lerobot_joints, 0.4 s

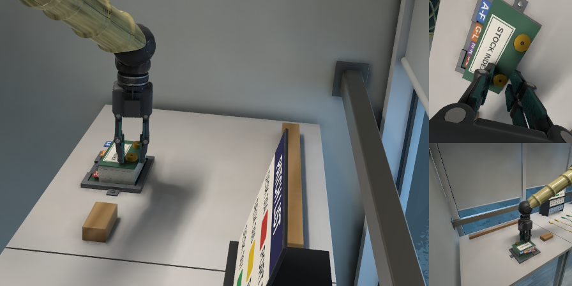R joints 144 35 41 126 -59 -60 149, 572 -138 75, 0 -1 -100, 100 7 0, 31. Torso joints 447. Base. Camera 699 -1526 698, 3 92 -39, 100 -1 6
{"j1.pos": 143.9, "j2.pos": 34.7, "j3.pos": 40.5, "j4.pos": 125.9, "j5.pos": -58.7, "j6.pos": -59.7, "j7.pos": 149.0, "grip.pos": 28, "t1.pos": 447.4, "forward.pos": 0.0, "left.pos": 0.0, "turn_left.pos": 0.0}

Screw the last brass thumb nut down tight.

{"j1.pos": 137.8, "j2.pos": 39.7, "j3.pos": 48.3, "j4.pos": 126.0, "j5.pos": -63.7, "j6.pos": -66.1, "j7.pos": 102.6, "grip.pos": 28, "t1.pos": 447.7, "forward.pos": -0.1, "left.pos": 0.0, "turn_left.pos": 0.0}
